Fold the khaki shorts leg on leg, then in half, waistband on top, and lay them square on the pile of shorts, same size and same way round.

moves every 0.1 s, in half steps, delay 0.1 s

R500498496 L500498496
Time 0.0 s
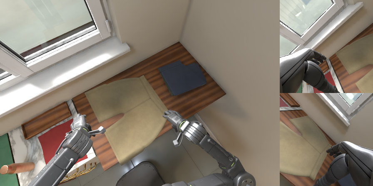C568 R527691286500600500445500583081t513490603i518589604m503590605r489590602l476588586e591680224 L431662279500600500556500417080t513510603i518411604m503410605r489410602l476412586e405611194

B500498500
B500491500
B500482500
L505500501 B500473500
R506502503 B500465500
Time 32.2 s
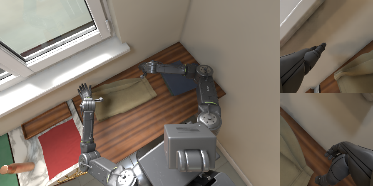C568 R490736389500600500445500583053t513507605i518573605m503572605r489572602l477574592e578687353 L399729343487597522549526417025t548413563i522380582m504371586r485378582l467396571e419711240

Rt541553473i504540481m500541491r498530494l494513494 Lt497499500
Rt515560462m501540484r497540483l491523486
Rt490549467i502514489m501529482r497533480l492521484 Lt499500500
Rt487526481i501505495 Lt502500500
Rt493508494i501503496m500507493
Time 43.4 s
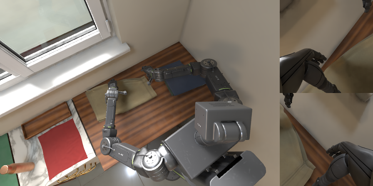C568 R497743387490599514439483577081t513492604i518587605m504587605r489587602l476586587e592695368 L442744364496599516520516403080t513508604i518413605m504413605r490412602l476414587e446712259

R539488463497476499500t500501500i500498500m500497500r500498500 L539484514497518499500t500498501i500503501m500502500r500502500
R539488461497474499500t500502501i500497501r500498500l500499501 L542486517497518499500t500496501i500501500l500501501
R539488461497474499500t500512502i500492501m500495500r500497500l500498501 L542488517496520500500t500488502i500504501m500503500r500503500l500502501
R537490460499472498500t500501500i500498500m500498501e547476500 L545488518496520500500t500498500i500501499
R536490458498470497500t500502500i500499500m500498500r500496500l500497501 L548488518496522500500t500494501i500499500r500503500l500502501
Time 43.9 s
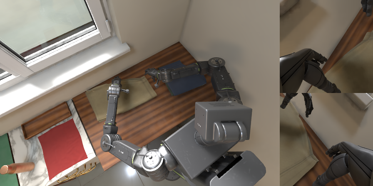C568 R504741379488599511427484566070t513499606i518581606m504583605r490584602l477583588e602693369 L449741367498599514508514401072t513502606i517419607m504416605r490415602l476416588e447711264

R532492460498470497500t500512500i500494500m500494500l500498501 L550490517497522499500t500504499i500494499m500502500l500499500
R531494461496468498500t500500499i500498499m500497500r500497500 L551492519497522499500t500501499i500497498m500503500r500503500l500502501
R527496463497468499500i500500499r500498500l500499501 L551494519497522499500i500499499
R524498465499468498500t500500499i499500500m500497500r500497500l500497501 L552494521496524500500t500498499i500499499m500503500r500503500l500503501
R520498467499468498500t501516500i500492501m500493500 L554494521496524500500i500498499
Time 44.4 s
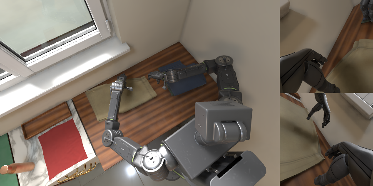C568 R511740372488599507414486549062t513503605i518577605m504578605r490579602l477581589e611689368 L459740371500599511493511401069t513501605i517420607m504420605r490420602l477419589e449709270

R516500468499468498500t500501500i500499500m499498500r500498500l500498501 L556496520496524500500t500497500i500500498m500503500r500503500l500502501
R513502467499468498500t500501500i500498500m500499500l500501500 L555498519496522500500t500496500i500497499m500501500r500501500l500499500
R510506466499468498500t499493499i500502499m500501500r500498500l500501500 L555500519496522500500t500486500i500501500m500504500r500501500l500499500
R506508466499468498500t500496499 L552506518497522502500t500499500i500499499m499502500r500502500l500501500
R503508466499470498500t500498500m500499500r500497500l500498501 L552508518497522502500t500501500i500505499m499503500r500503500l500502501
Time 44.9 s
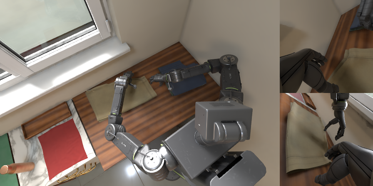C568 R514740365487599504405487528054t513507605i517573606m504574605r490576602l477577591e616686368 L470740376502600507477508403060t513494605i517419606m504423605r490422602l477422591e452708277

R500510468499470498500t500502500i500499500 L552510518497522502500t500502500i500499500m500501500
R498510469499472498500t500508500i500496500m500497500r500498500 L550510517494520501500t500490500i500499501m500502500
R496512470499472498500t500501500i500499500m500499500l500499500 L549512516494518501500t500499500i500502500m500502500r500502500l500502501
R493512472499474498500t500507500i500494500m500496500r500498500l500498500 L547512517497518502500i500507499m500503500r500503500l500503500
R492514475499476498500t500498500i500499500m500499500l499501499 L543514514498516501500i500507499l500502500
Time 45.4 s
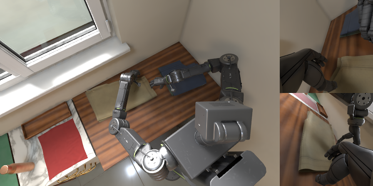C568 R514742359488599501401488508050t513510605i517571605m504572605r490573602l477574592e615685368 L480742380501600503462504407052t513489605i517421607m503426605r490426602l477424591e458707284

R489514477499478498500r500498500l499501499 L540514513498516501500t500494500i500497500
R490514478499478498500 L539514512497514502500t501481498i500501501m500505499r500501500l500501500
R488512479502480499500t500499500m500499500l501498500 L537514511497514502500t500500499i500502500m500502500r500502500
R488512484502482499500l500501499e477492509 L533514509498512501500t500506500
R488510484500484500500l499503499 L527510507498512501500i500504499
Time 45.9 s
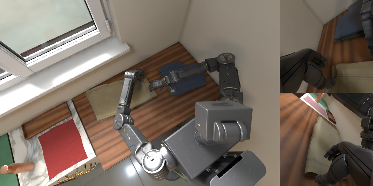C568 R513745355489599499401489492050t513508605i517570605m504571605r490571602l478569593e611684369 L488745383500600501452501412040t513481604i517427606m503431605r490429602l477427592e463706290

L518506503
hold
hold
R500500496
hold
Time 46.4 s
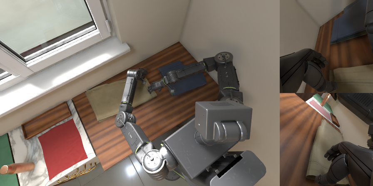C568 R511747353489599498402489485049t513508605i517570605m504570605r490571602l477569593e609683370 L492747384500600500448500415047t513491605i517431605m503430605r490430602l477428592e466706292

hold
hold
hold
R500500496
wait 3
R498504497 L501504497t500501500i501499500m500499500
R498510497m500501500 L502510499498502501500r499499500
R498516497502498499500 L502516499i500499500
R501520497t500499500i500501500r500501500l499504499 L503520501497504502500t500501500i500499500m500499500r500499500l500499500
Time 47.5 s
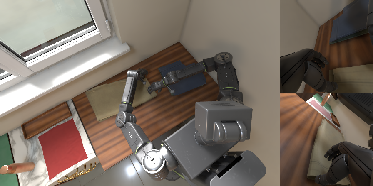C568 R511748353489599498402489485050t513508605i517570605m504570605r490571602l477569593e608684370 L492748385500600499447499415049t513491605i518430605m503430605r490429602l477428592e467706292

R501524497 L503522501497504502500
R501526497500498500500i500501500m500501500l500504499 L503526501496504505500t500502500i500499500m500499500r500499500l500499500
R501528497l501500500 L503528501496504505500t500501500
R501528497500498500500t500499500i500501500m500501500r500501500l500504499 L504528500496504505500t500501500i500499500m500499500r500499500l500499500
R501528497500498500500 L504528500495504503500t500501500i500499500
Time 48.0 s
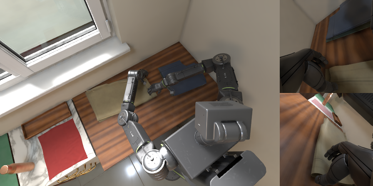C568 R511753353490599498402490484051t512507605i517571605m504571605r490572602l478572593e607686370 L493753385498600497445496416051t513493605i518429605m503429605r489428602l477426592e469706294

R500528496t500499500i500501500m500501500r500501500 L504528500495504503500i500499500m500499500r500499500l500499500
R500528496500498500500 L504526500495504503500t500501500i500499500
R500526496500498500500t500499500i500501500m500501500r500501500 L503524501t500501500i500499500m500499500r500499500
R498522497 L502520499497504502500e515490514
R501518497 L502516499e510488513
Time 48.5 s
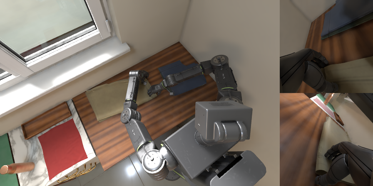C568 R511759352490599498402489482053t512506605i517572605m504572605r490573602l477575592e606689369 L493759386496600493443492418053t513494605i518428605m503428605r489427602l477425592e474705297

L501510497499502503500
R501510497
hold
Rt501499500 L499506498
Rm499501500
Lm501499500
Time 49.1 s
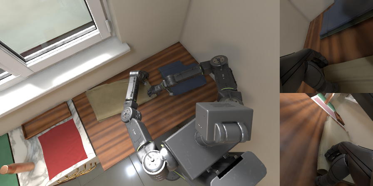C568 R511760352490600498402490482054t512506605i517573605m504572605r490573602l477575592e605689369 L494760386495600493442491419054t513494605i518428605m503428605r489427602l477425592e474704298

Rt501502500i500499500m500499500r500496500l500495500 Lt500496500i500502500m500501500r500505500l500505500
R499508498499498503500t501510500i500495500m500497500r500494500l500493500 L498504497497500502500t501487499i500507500m500503500r500507500l500507500
Rt502520498i500489499m500494499r500494500 L497504495t501475496i500513499m500507499
R496506498499500505500t503533493i500483498m500490498r500496500 L496504493495500503500t503464490i499522497m500512498r500504500l500503500
R494508497t503533493i500484498m501490499r500496500l500497500 L495504491495500503500t503469489i499521496m500512498r500506500l500505500
R492504495499500505500t499490501i500502500m500499501r500499500l500501500 L495502491t501484495i500512498m500510499r500509500l500509500
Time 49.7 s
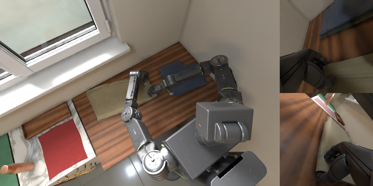C568 R511760352490599498402489482031t513522603i517564605m503567604r490567602l477568592e605689369 L493760386494599492442490419023t514473602i517440604m503435604r489433602l477432592e474704299

R495504496500500504500t498487504i501502501r500497500l500497500 L498500492497500502500t500495499i500506499m500505500r500507500l500507500
R494504494t499479504i501505501m500501501r500499500l500499500 L496500493497500502500t498507503i500499500m500499501r500501500l500501500
R494504494499500503500t500488502i501500501m500497501r500497500l500497500 L495500491497500502500t498516505i500494501m500496502r500498500l500497500
R492504495499500503500t500488502l500498500 L493502492497500502500t498519505i500493501m500496501r500497500
R495506496499500503500t500496501i500496500m500496500r500496500l500496500 L495502491498500504500t498516504i500496502m500499501r500501500l501500500
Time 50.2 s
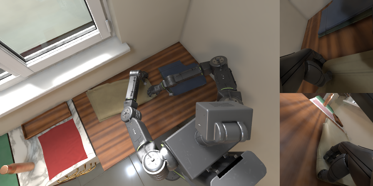C568 R509760352486599498403486482028t512522603i518563605m503563605r490564602l477565592e605691369 L493760385493599489442487419012t514468601i517444604m503441604r489439602l477438592e474703299

R495506496499500503500t501508499i499494499m500498499r500495500l500494500 L495504491496500505500t499512502l500501500
R494508497500500504500t503522493i499488497m501495498r500495500 L495504491t499502501i500500501r500505500l500504500
Rt505534485i499482494m501492497r500496500l500496500 L494506490495500503500t501487498i500504499m500502500r500505500l500505500
R492504498500500504500t504528486i500483494m500491497r500497500l500497500 L491506489t503473492i500511497m500505498
R494502497499500503500t503517491i500485495m500492498r500496500l500496500 L493506488495500503500t504464484i500519494m500509497r500503500l500503500
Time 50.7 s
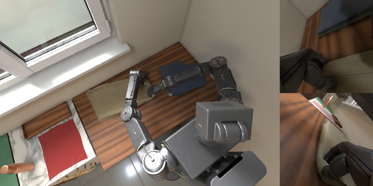C568 R508760352483599497403483482004t514538599i517554604m504556603r490557602l477559592e605692369 L492760384491599487442484420026t512479604i517440605m503441605r489442602l477441592e474703299

R495502496499500503500i500484495 L494504490t504471484i500517494m500509497r500503500l500502500
R494504494499500503500t503516492m500493499r500497500l500497500 L495502491497500502500t503478488m500507498r500503500l500503500e497492502
R494504494499500503500t503517491i499483494m500492498r500497500l500497500 L495504491497500502500i499515495m500506499r500503500l500503500
R492504495499500503500t503518490i498482493r500497500l500497500 L495504491497498502500t503479488i499516494r500503500l500503500
R494504497499500503500m500491497r500497500l500497500 L495504491497498502500t503479488i499517494m501507498r500503500l500503500
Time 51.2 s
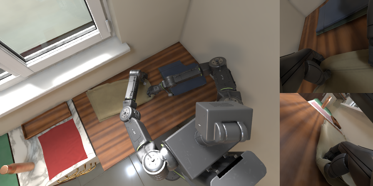C568 R507760352481598497404481482000t514541598i518554604m503553604r490552602l477554592e604692369 L491760382489598485443481420001t514461600i518447604m503448603r489447603l477446592e473702299

R494504497499500503500i499481493 L495504491497500502500t503478487m501507497r500503499
R496504498499500503500t504518489 L496504493497500502500i498518493m500508497r500503499l500502500
R498502497499500503500i501480493m501491497r500498500 L497504495495500503500i498519493
R499504498499500503500t505519489l500499500 Lr500503500
Ri501480492
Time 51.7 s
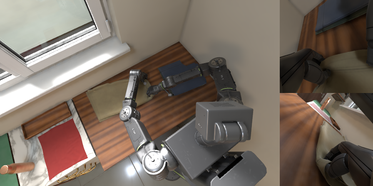C568 R506760351478598496404478482000t512541599i516554605m503552604r490550602l476551592e604693368 L491760382488598483443479420001t514460600i518447604m503448604r489449602l476449592e473702299

Rt504520488i501479492m501490496r500498500l500499500 Lt503477486m501508497l500501500
hold
Rt503521488l501499500 Li498519493
Ri492482492m500488495r500498500 Lt503477486m500509497
Rt503522487i491484493l500499500
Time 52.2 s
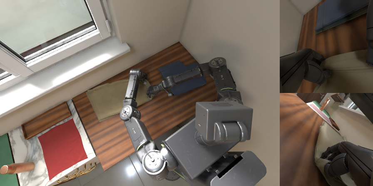C568 R505760352477597496404477482000t515540600i526550605m504553605r490548603l477549592e605693368 L491760382487598482444478420000t514461600i519447605m504448604r489451603l476450592e473701299

Ri494482492l500499500 Lt503476485i497520492r500502500l501501500
Ri499479491 Lm500509496
Rt505521487l500499500 Lr500502499
R501504497 Ll500501500
hold
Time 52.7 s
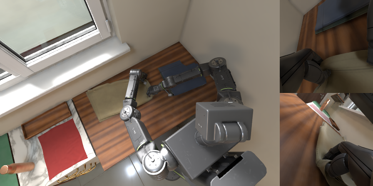C568 R505760351477597496404477482000t511542599i517552605m504553605r489547603l477548592e605693368 L491760382487598482443478421000t513460600i513447605m502450604r489452602l477451592e473701300

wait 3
R498498497 L495498496502500499500
R495492496501500497500 L493490492
R491484493r500498499 L489482490503500498500t504476485
R489476490501500497500t506522487 L488476488505500497500i504521492
R486470488501500497500 L486470488507500496500
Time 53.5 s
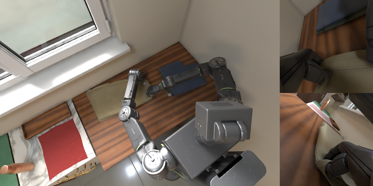C568 R505759351478598496404478482000t511542599i517552605m504553605r489547603l477547592e604693368 L490758381488598483443479420000t513460600i513447605m502450604r489452602l477452592e471701298

R485468486m500488495 L486468488507500496500m501509496r501502500
R482468485502500496500 L483466487506500494500t502476485i499522491l500501500
R479466484501500495500t506522486 L480466486506500494500
R476466484501500495500m501487494l500499500 L476464484508500493500m501507497
R474464483501500495500 L473464481508500493500r500501500
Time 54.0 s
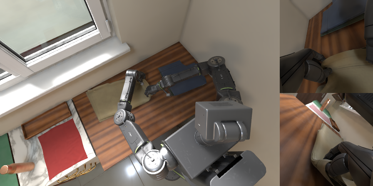C568 R501752349481598496404480482000t511542600i517553606m503553606r489546602l477547592e602691369 L487752379491599488443485420000t518459601i521447606m503453603r490454602l477453592e465702294

R471464482501500495500 L469464479508500493500l500501500
R469462479500500493500 L468464477508500493500t499476484
R467462480500500493500e457480509 L466464478509500492500
R467462480502500492500i500478491e454478508 L466462478510500494500
R467462480e453476507 L466462478510500494500
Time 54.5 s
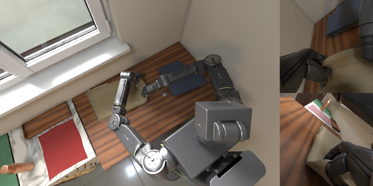C568 R496745345485599497403485482000t511542600i517553606m503553606r489546602l477546592e596689371 L480745376496600494442493419000t519459601i522446606m503454603r490455602l477454592e458702288

R467460480501500495500e456480505 L468462477508500493500i495523490
R469460479501500495500r500499500 L468462477508500493500m501506497
R470462481500500493500 L469464479508500493500
R470464481500500493500 L470464481508500493500
R471464482501500495500 L472464479506500494500
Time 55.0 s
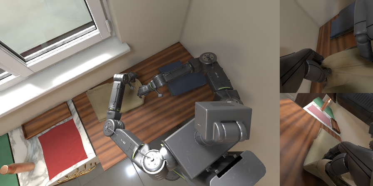C568 R489738342490599498402490482000t512542600i519552606m504553606r489546602l477546592e587685372 L474738372500600500442500419000t517458600i517446606m504454603r490455602l477454592e451701281

R473466481501500495500 L473464481507500496500
R474466483 L474466480507500496500
R476468484501500495500 L475470482507500496500
R478470483 L476472484506500494500t501477485
R479472484502500496500 L477474485505500497500
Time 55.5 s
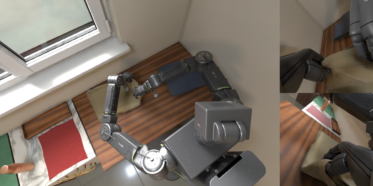C568 R484731338494600499402494481000t512542600i519552606m504553606r489546602l477546592e579681371 L468731368503600505442506419000t517458600i517446606m504454603r490455602l477454592e447701276

R480476486501500497500 L480474486505500497500
R484476489501500497500 L483476487505500497500
R487480489501500497500 L487480489
R491486493 L490486492
L495492496502500499500
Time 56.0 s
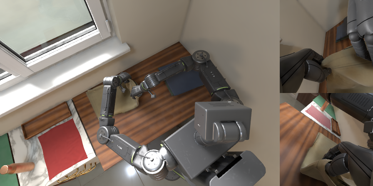C568 R480727336496600499402496481000t512542600i519552606m504553606r489546602l477546592e574678371 L465727366506600508442510419000t517458600i517446606m504454603r490455602l477454592e444700273

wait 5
R503498498 L503498498
hold
hold
hold
R502498499 L502500499 B500501500
B500508500
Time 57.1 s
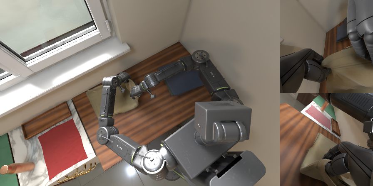C568 R480726336496600500402496481000t512542600i519552606m504553606r489546602l477546592e573678371 L464726366506599509442511419000t517458600i517445606m504454603r490455602l477454592e444700272

B501520500
B502534499
B502546499
B502554500
B503557500
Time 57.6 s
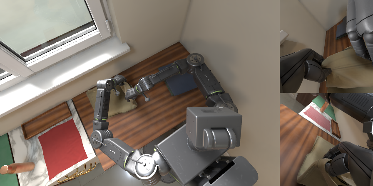C568 R469726330496600499402496481000t512542600i519552606m504553606r489546602l477546592e562678364 L454726360506599509442510419000t517458600i517445606m504454603r490455602l477454592e433700265

B503556499
B502551499
B501542500
B501529500
B501514500
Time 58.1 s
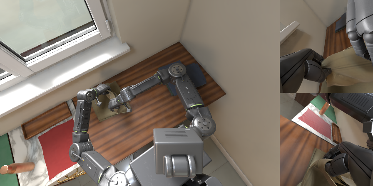C568 R444726315497600500402497482000t512542600i519552606m504553606r489546602l477546592e539678349 L429726345506599509442511419000t517458600i517445606m504454603r490455602l477454592e409700251

hold
hold
hold
hold
hold
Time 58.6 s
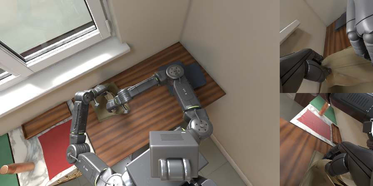C568 R443726314496600499402496482000t512542600i519552606m504553606r489546602l477546592e536678348 L427726344506599509442510419000t517458600i517445606m504454603r490455602l477454592e406700249

hold
hold
hold
hold
hold
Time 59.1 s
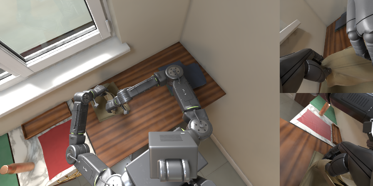C568 R442726313496600500402496482000t512542600i519552606m504553606r489546602l477546592e536678348 L427726343506599509442511419000t517458600i517445606m504454603r490455602l477454592e406700249

hold
R498502497501500497500 L497502495502500499500
R493508492501498495500 L491506493503502498500
R488512491501498495500 L488510491507502496500
R484514489502496492500 L485514490508502493500
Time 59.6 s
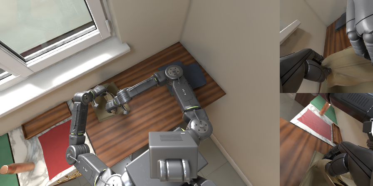C568 R442727313498600500402497481000t512542600i519552606m504553606r489546602l477546592e535678347 L426727343506599509442511419000t517458600i517445606m504454603r490455602l477454592e406700249

R483516487502496492500 L484516489508502493500
R483518487503496489500 L481518488508504493500
R482520485503496489500 L479520487509504492500
R480522486503496489500 L477522485509504492500
R479522484504496486500 L477522485511504491500
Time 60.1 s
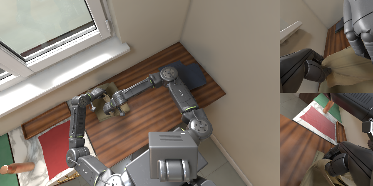C568 R438730311504600501402504479000t512542600i519552606m504553606r489546602l477546592e528678345 L422730341511598515441518422000t517458600i517445606m504454603r490455602l477454592e406703245

R478524483504494486500 L476524484511504491500
R476526484504494486500 L475526485511504491500
R476528484504494486500 L473528486513504490500
R476528484504494486500 L473528486513504490500
R476530484504494486500 L473528486513504490500
